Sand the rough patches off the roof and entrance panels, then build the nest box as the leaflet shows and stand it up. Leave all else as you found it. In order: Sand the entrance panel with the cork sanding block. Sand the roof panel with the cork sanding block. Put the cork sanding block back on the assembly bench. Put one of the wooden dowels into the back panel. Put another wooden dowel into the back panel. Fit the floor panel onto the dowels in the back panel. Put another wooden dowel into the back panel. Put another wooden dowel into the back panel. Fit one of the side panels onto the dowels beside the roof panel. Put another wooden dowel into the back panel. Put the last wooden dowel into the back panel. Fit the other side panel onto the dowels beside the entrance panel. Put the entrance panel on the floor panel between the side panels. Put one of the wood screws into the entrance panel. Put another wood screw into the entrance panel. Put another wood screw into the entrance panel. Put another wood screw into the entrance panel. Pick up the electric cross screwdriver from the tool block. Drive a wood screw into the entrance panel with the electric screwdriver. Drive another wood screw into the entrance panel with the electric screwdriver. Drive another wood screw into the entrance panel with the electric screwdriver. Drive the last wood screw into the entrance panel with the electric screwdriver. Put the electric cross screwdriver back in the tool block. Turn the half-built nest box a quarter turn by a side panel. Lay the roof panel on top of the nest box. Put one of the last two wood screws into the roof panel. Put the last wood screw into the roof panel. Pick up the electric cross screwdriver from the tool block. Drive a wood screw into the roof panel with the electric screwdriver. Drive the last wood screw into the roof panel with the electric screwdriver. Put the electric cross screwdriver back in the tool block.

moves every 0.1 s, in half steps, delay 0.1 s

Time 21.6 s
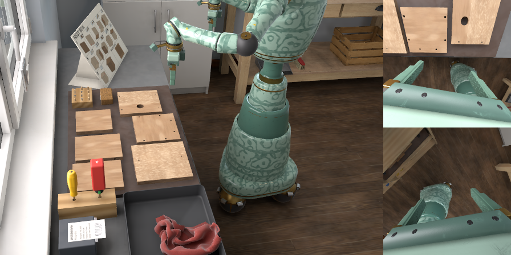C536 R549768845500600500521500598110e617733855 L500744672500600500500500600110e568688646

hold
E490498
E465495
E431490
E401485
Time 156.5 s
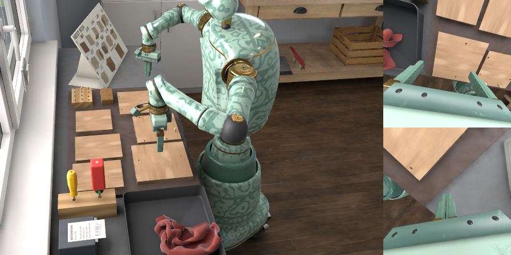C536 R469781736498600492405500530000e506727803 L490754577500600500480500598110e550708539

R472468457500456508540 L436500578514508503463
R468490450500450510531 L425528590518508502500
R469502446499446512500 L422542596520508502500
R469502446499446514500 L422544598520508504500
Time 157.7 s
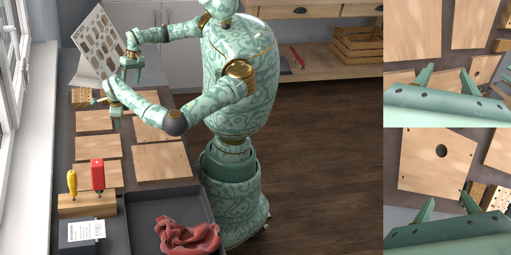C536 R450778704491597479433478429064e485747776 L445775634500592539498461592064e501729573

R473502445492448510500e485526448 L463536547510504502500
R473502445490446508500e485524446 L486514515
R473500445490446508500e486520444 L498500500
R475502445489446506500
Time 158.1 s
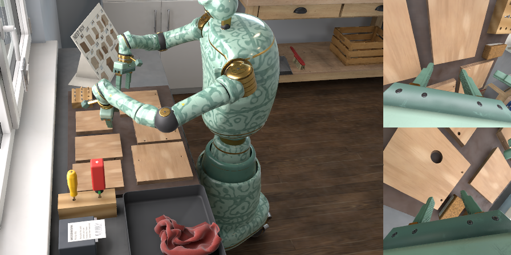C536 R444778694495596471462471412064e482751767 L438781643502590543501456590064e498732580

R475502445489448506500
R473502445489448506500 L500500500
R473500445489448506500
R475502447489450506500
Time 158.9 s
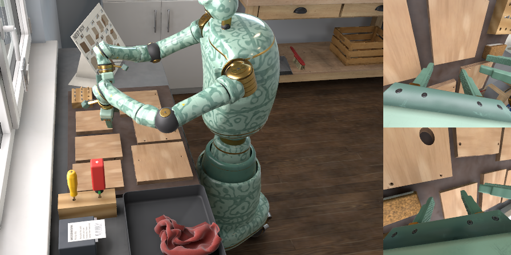C536 R433782671518590460535456417064e475752739 L438781643501590543501456590064e498732580

R500498500500500502500
hold
hold
hold
hold
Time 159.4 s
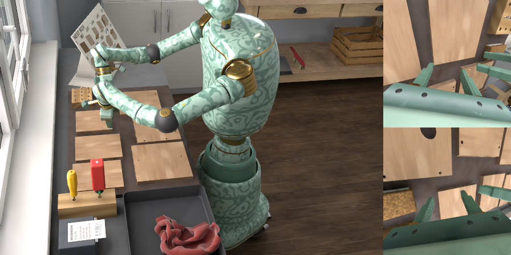C536 R432783671518590460536456418064e475752739 L438781643501590544501456590064e498732580

R502498502
hold
hold
hold
R504518491500498500500 L497520497502498500500
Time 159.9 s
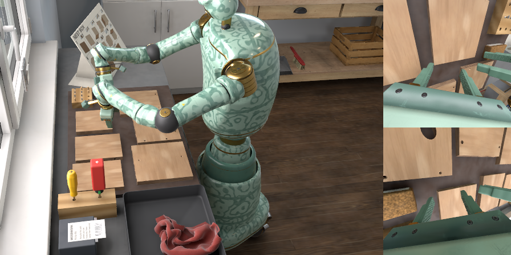C536 R432782671518590460536456418064e475752739 L438781643501590544501456590064e498732580

R507538485 L493540494502496502500
R507542487500498500500e516524481 L495544497
R503530495 L498530500
R503514495 L501514506
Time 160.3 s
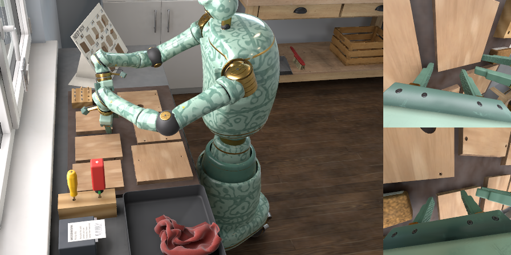C536 R433789669518590460537456418064e476755736 L437788642499590544500456590064e499736581

R502504492 L500504510
R503500488 L497500512
R504500489 L498500510
R504500491 L498500508
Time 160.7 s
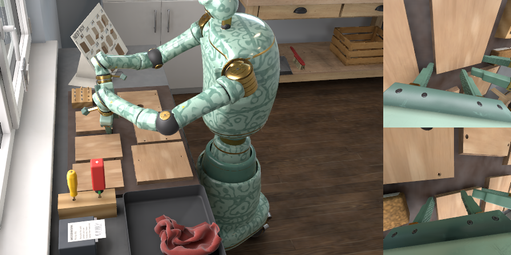C536 R433790667518590461537457418065e477756735 L436790644499590544499456590064e499737582

hold
hold
hold
hold
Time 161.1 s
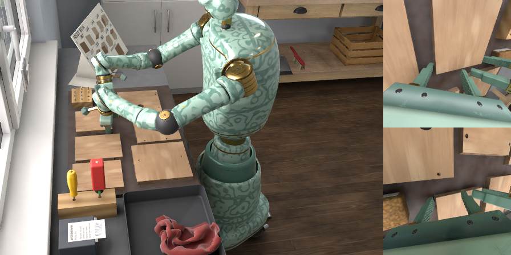C536 R433790667517591461537458417065e477756734 L436790644499590543499457590065e499737583

hold
R504498493 L501496506
R504492493 L501492506
R504484493 L501484506
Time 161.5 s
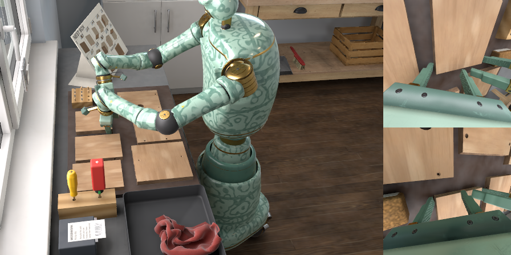C536 R433790667518590461537457417065e477756734 L436789644499590543499457590065e498736582

R505472495 L504472509
R509464496 L508462510
R515456497 L512454511
R517450496 L514450509
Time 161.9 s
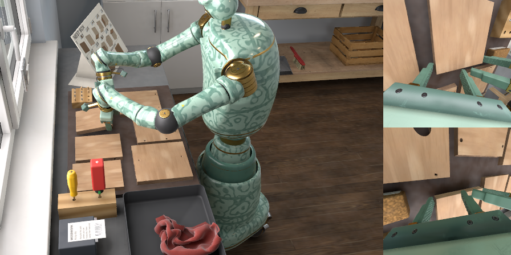C536 R434784667517591461537457417065e475753736 L437783644499590543499457590065e498733581

R517446498 L514446509
R513446497 L510446510
R509448496 L506448510
R505452495 L503452507
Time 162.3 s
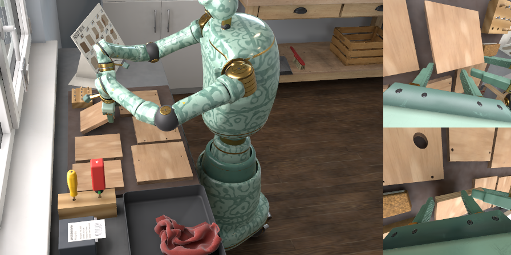C536 R436775668517591461537458417065e473750738 L439774644499590543499457590065e498729578

R502458492 L499456506
R498464491 L493464505
R488470491 L485470505
R478474489 L475474503
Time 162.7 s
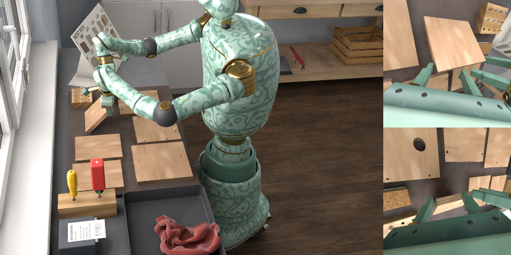C536 R435767667517591461537458417065e470745739 L438766644499590543499457590065e497725578

R468480485 L465478499
R465486484 L460482497
R463490484 L460488497
R462492486 L459492499
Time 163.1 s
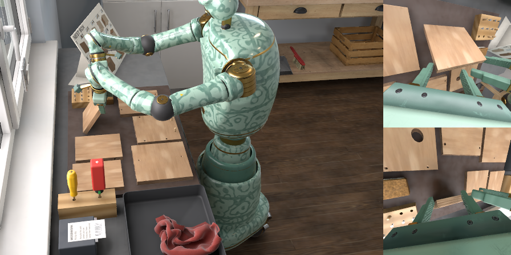C536 R426764666518590461536457417065e467738732 L429763642500590543499457590065e493721585

R464496486 L461494500
R468498485 L465496501
R472500486 L471498502
R480500488 L477498501
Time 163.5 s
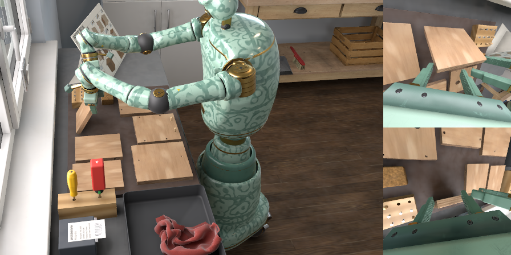C536 R419763664518591462536458417065e466732725 L422763640500590543499457590065e490719592

R492500490
L496496507
hold
hold
hold
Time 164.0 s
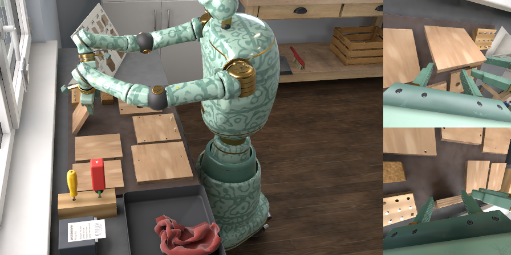C536 R417764664518591462537458417065e466731724 L420763640499590543499457590065e489719594

hold
R503498495
hold
hold
hold
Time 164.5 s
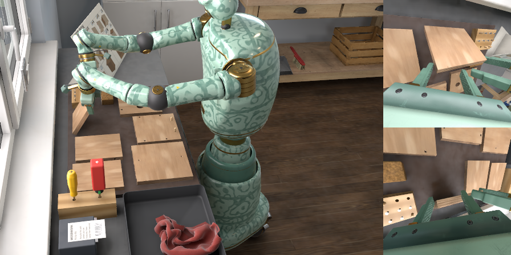C536 R417764664518591461537458417065e466731724 L420763640499590543499457590065e489719594

hold
hold
R491496492 L489494506
R480494489 L477492503
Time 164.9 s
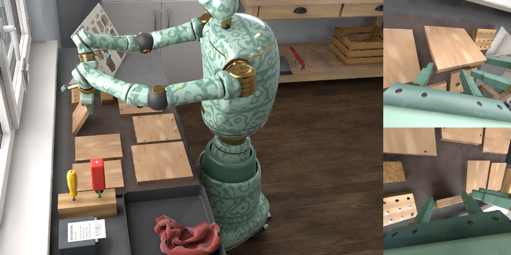C536 R416764663518591461537458417065e466730723 L419763640499590543499457590065e489718595

R474492486 L471490502
R476492487 L473490502
R478492487 L477490503
R482494488 L484494507
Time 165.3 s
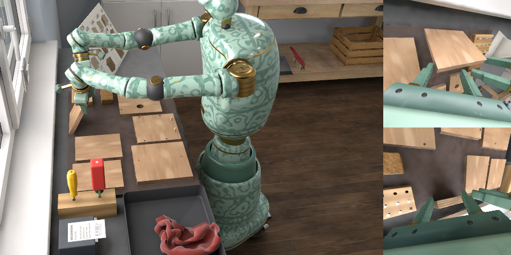C536 R411762662518590461536457417065e465720715 L414762638499590543499457590065e486714608

R490498492 Le494480556
hold
hold
hold
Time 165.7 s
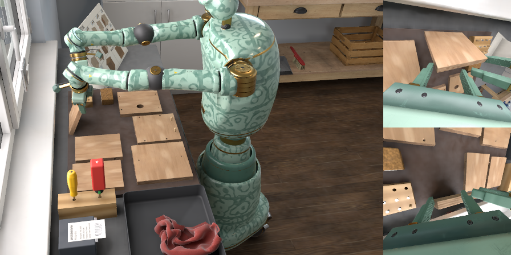C536 R409762662518591462537458417065e466715711 L413761638499590543499457590065e486711614

hold
R504498493
R508490493 L504490511e500508473
R511482494 L510482510e502516441
R523480497 L522480511e509524420
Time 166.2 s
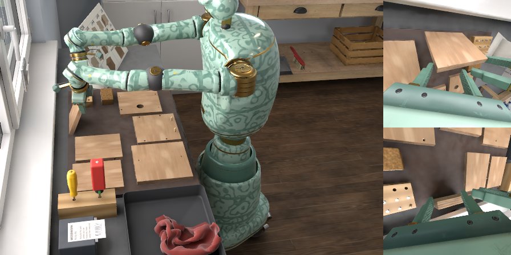C536 R409761662518591462536458417065e465717714 L413760638499591542499458591065e486712609

R535486499 L532486513e514528423
R540490503 L537488516
R540492505 L539490517
R540494503e506544528 L540492515
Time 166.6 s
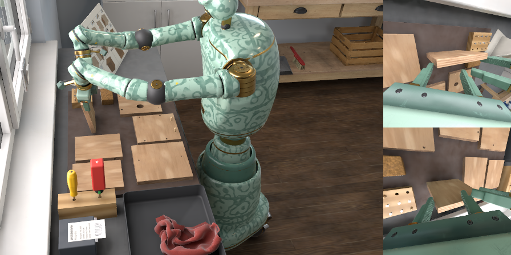C536 R415759663517591462537458417065e465728722 L419758640499591542499458591065e489717594

R538494502 L538494514
R527496500 L524496511
R515496499
L505496507
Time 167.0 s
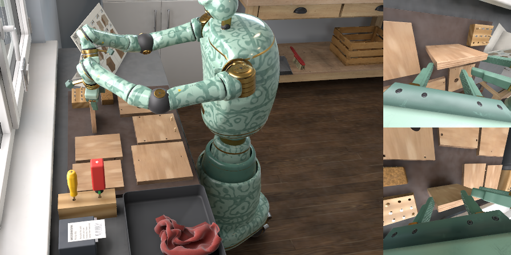C536 R421759664517591461537458417065e466733726 L425758641499590543499457590065e491719588

hold
R503496495
hold
hold
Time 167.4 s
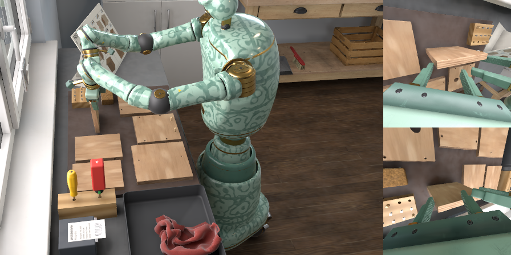C536 R421759664517590461536457417065e466733726 L425758641499590543499457590065e491719588

R503502495 L500500508
R505506495 L500506508
R509506496 L507506508
R513502497 L512500509
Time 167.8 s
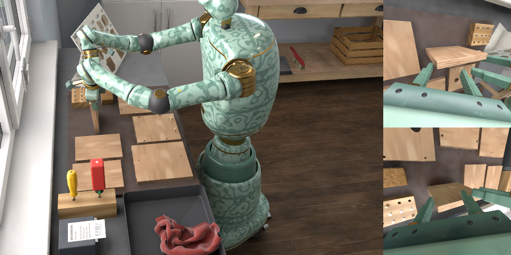C536 R421760664517591461536458417065e466733726 L425759641499590543499457590065e491719589

R517502498 L514498509
R515502497 L512500509
R511500496
hold
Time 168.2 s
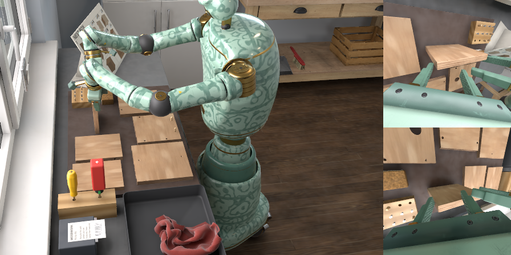C536 R423760665517591461537458417065e467736728 L427759641499590543499457590064e492720586

hold
R503500495496498499500
hold
hold
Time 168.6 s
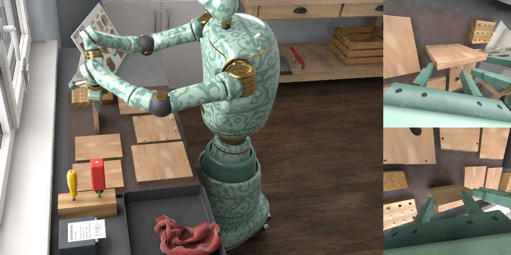C536 R423760665517590461537457417065e467736728 L427759641499590543499457590064e492720586

hold
hold
hold
hold
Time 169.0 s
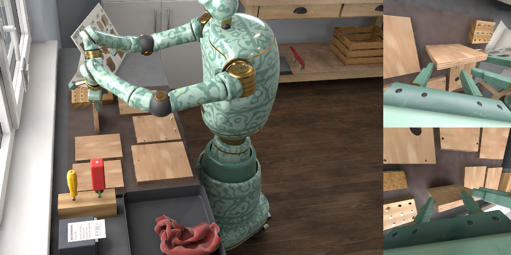C536 R423760665517590461537457417065e467736728 L427759641499590543499457590064e492720586

hold
hold
hold
hold
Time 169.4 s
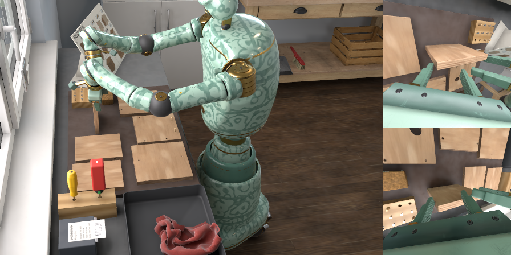C536 R423760665517590461537457417065e467736728 L427759641499590543499457590064e492720586

hold
hold
hold
R504500501 L503498503
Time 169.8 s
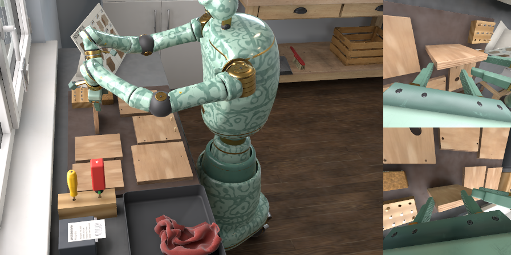C536 R423760665517590461537457417065e467736728 L427759641499590543499457590064e492720586

R501496506 L505496495
R499480512 L504480489
R498460518 L505462485
R498442518 L506442483
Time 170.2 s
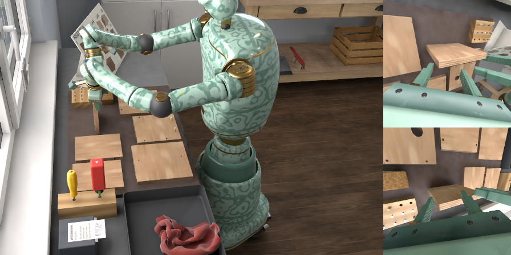C536 R423758666518590460537456418064e466735729 L428757640499590544499456590064e493720585

R498436518 L505434485
R500456510 L504456491
R501484504 L503484497
hold
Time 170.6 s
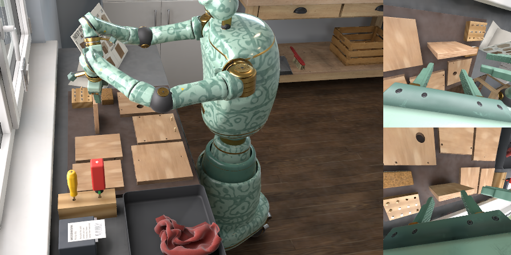C536 R423748669518590460537456418064e464728732 L429747637499590544500456590064e493714583

hold
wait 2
R502498500
L502498502
hold
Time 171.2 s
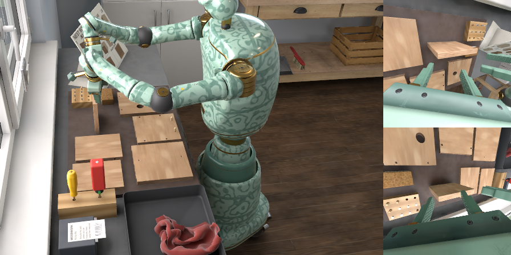C536 R423748669518590460537456418064e464728732 L429747637499590544500456590064e493714583

hold
hold
R504472511502516498500 L498502508493522503486
R509450524505532497500 L497506516487544505500
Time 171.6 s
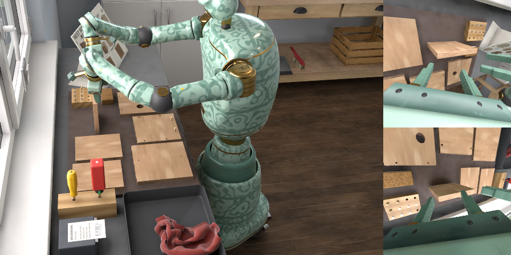C536 R423748669518590460536456418064e464728732 L429747637500590544501456590063e493713583

R512462537507546497500 L497508522482552506500
R513490544507554495500 L496508520482552508500
R513506544507558495500 L494508519484554509500
R515508544507558495500 L492508519484554509500
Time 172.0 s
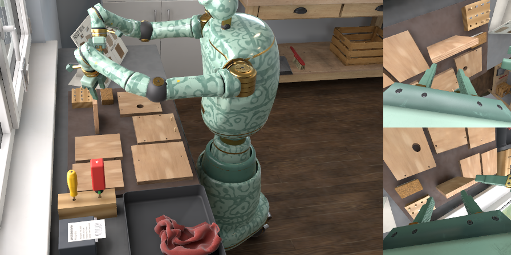C536 R425742678503592461499461408064e465727747 L427749642510595530541469586050e488710599

R515508544508558493500e512504556 L492508519483552511500
R515508546508558493500e513498552 L492506519485552513500
R515508546510558494500e513492552 L490506518485552513500
R517508547508558493500 L490508518485552513500
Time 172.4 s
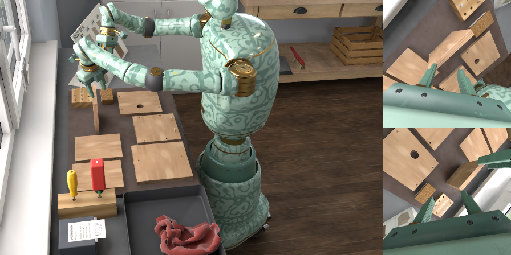C536 R429744687490594468460467415064e468726759 L425750645511598515573482566050e486708611

R517506547508558493500 L490508518487552514500
R517506547506558493500 L490506518489554514500
R517508545506556493500 L488506520489552514500
R519508547504558493500 L488506520489548514500
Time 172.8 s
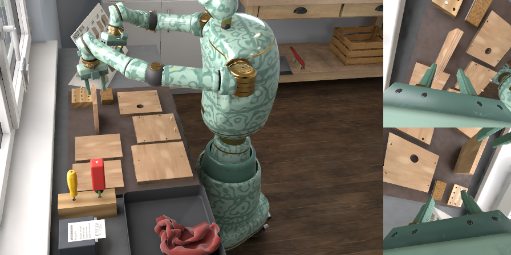C536 R432745696483596476430471435064e470723766 L423752649506600505592493538050e486708617

R519506547504558491500 L493504513494530511500
R519506547502558490500
R519508545502558490500 L500498498500502502500
R520508547502558490500
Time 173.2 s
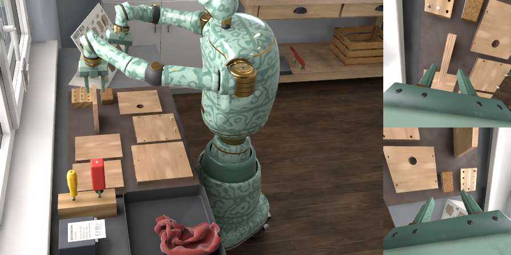C536 R436747707480597487406478474064e475717777 L422753651500600500598500521050e486709619

R520506547500558490500
R521506545500558490500
R519508543500558490500e518488529
R519508545500558492500
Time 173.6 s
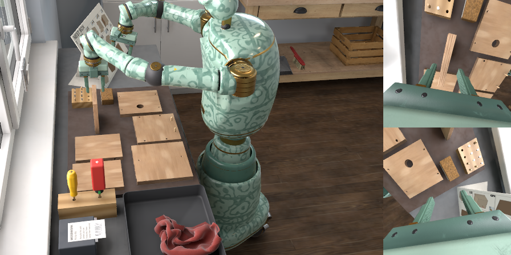C536 R440749715482598495402483511064e478713782 L422753651500600500598500521050e486709619

R521508545498558491500
R523506546498558489500
R523506544498558489500
R519506543498558491500
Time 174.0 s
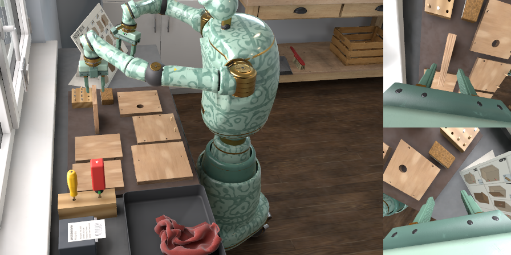C536 R444751725487599500414489551064e483711788 L422753651500600500598500521050e486709619

R521508543496558491500
R521508543496558491500
R522506542496558491500
R522506542496558491500
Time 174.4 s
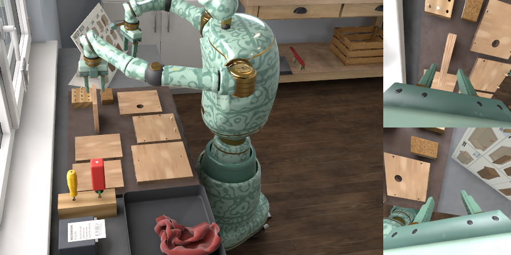C536 R449752734493600502443495582064e489709794 L422753651500600500598500521050e486709619

R522508542496558491500
R520506539496552491500
R513502525497532493500
R506500510498512498500
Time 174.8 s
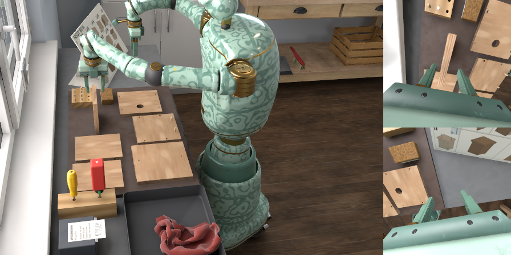C536 R453754743500600500480500598064e497708800 L422753651500600500598500521050e486709619

R500500500500502500500
hold
L500506500
L495534503
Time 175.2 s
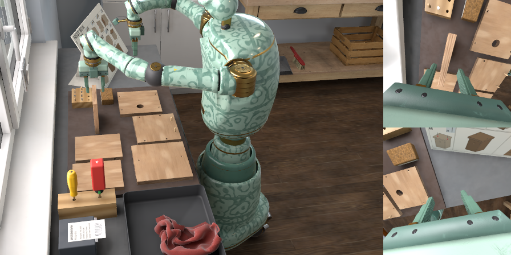C536 R453754743500600500481500598064e497708800 L422753651500600500598500521050e486710619

L489566504
L491584504500498500500
L496586501
L500574500
